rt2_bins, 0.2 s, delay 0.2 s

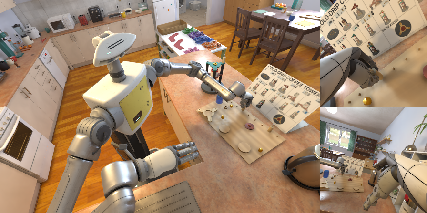R 410 -167 417, 18 61 -77, 74 43 52, 104, tips 9 -10 133, 25 112 135, 7 113 135, -11 113 131. L 637 530 65, 0 0 -100, -66 -75 0, 12, tips 16 -37 133, 26 -66 136, 7 -64 135, -11 -44 64. Base. Camera 529 -396 927, -40 58 -71, 88 45 -13

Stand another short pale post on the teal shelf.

0 128 128 128 128 128 128 0 128 128 128 128 128 128 128 128 128 128 128 128 108 142 153 127 127 133 255 126 137 133 129 123 130 129 123 130 128 128 127 128 128 128
